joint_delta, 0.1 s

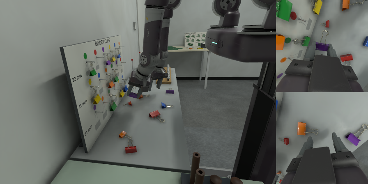R joints 7 40 68 68 29 -11 9, 401 -249 58, 21 -12 -97, -70 -71 -7, 67. L joints -23 50 40 82 -15 -24 -42, 481 -17 114, 43 -30 -85, -90 -22 -38, 41. Torso joints 840. Base. Camera 310 678 425, 19 -90 -39, -98 -19 -5

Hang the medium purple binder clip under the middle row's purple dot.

R605517446525528643513500 L431494534491670369572490 B500500500
